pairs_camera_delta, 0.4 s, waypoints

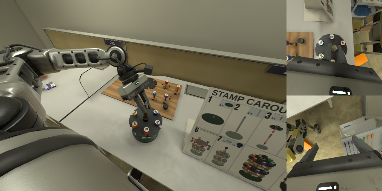R 496 398 -120, 0 71 70, 85 37 -37, 110. L 10 48 377, 44 83 33, -62 55 -56, 17. Base. Head 31 45. Camera 481, 0 -71 -70

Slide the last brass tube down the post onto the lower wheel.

R: position x=+0 y=+0 z=+0 | L: position x=+0 y=+6 z=+5 rotation rx=-0.6 ry=+0.0 rz=-0.1 grip=+21 | base forward=+0 left=+0 turn_left=+0.0 | head pan=-0.1 tilt=+0.0
